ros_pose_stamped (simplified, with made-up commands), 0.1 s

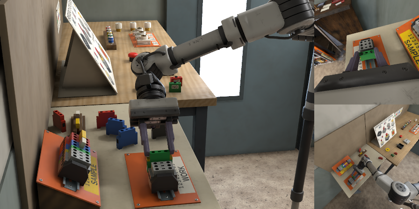R 731 445 69, -6 82 -57, 100 7 -1, 43. Base. Camera 811 1336 539, -8 -92 -38, -100 8 1
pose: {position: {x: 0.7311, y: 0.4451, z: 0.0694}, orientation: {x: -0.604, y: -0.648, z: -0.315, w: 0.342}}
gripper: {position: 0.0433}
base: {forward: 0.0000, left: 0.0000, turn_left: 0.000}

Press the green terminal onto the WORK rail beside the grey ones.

pose: {position: {x: 0.7303, y: 0.4543, z: 0.0657}, orientation: {x: -0.602, y: -0.647, z: -0.317, w: 0.344}}
gripper: {position: 0.0323}
